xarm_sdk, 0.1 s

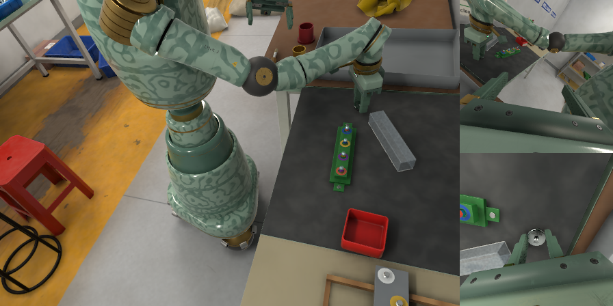R 580 -133 14, 0 0 -100, -21 98 0, 35. L 334 48 199, 7 -96 -28, -94 -15 31, 110. Base. Camera 398 -884 682, -20 64 -74, 98 10 -18
right.set_servo_cartesian([580.4, -133.2, 14.0, -180.0, -0.2, -167.9])
right.set_gripper_position(267)
left.set_servo_cartesian([334.4, 48.1, 199.3, 131.4, -65.2, -34.8])
left.set_gripper_position(850)
base.move(0.0, 0.0, 0.0)

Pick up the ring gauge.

right.set_servo_cartesian([580.0, -135.9, 40.6, -180.0, -0.1, -166.9])
right.set_gripper_position(193)
left.set_servo_cartesian([334.3, 48.0, 199.4, 131.5, -65.2, -34.9])
base.move(0.1, -0.1, 0.0)
